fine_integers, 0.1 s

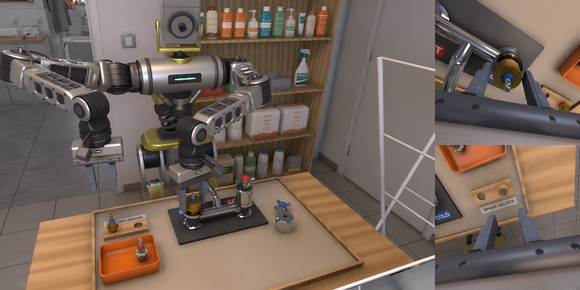R 429 -301 995, 0 0 -100, -10 -100 0, 36. L 490 -87 930, 0 0 -100, 30 -95 0, 52. Base. Camera 1138 -274 1437, -84 33 -44, 35 94 2
42944,-30125,99494,31359,-1497,-43,3595,48954,-8725,93010,31049,4763,7,5197,0,0,0

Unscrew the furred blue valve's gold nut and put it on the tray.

42973,-30121,99477,31359,-1496,-43,3595,48984,-8678,93012,31366,-1651,13,5197,-20,-2,0
